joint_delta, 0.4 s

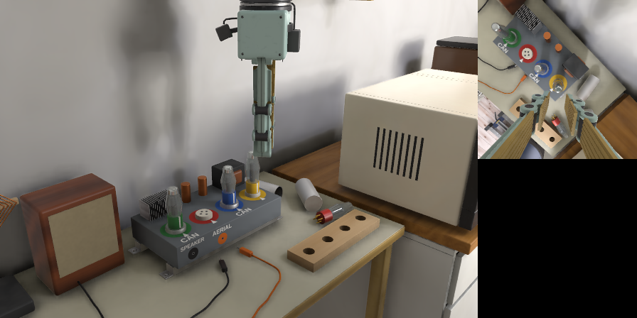R joints -20 49 84 0 47 -16, 870 312 178, 0 0 -100, 60 -80 0, 34. Torso joints 145. Base. Camera 319 905 469, 67 -64 -38, -69 -72 -1

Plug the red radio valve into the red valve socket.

R507494573491439331500 B500500500
